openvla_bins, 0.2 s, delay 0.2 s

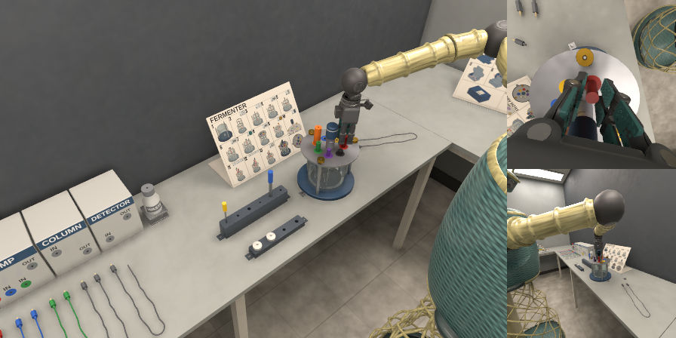R 338 -118 1421, 3 74 67, -3 68 -74, 25. Base. Camera 1112, -3 -73 -68

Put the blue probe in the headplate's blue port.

128 123 123 128 128 128 56 128 128 128
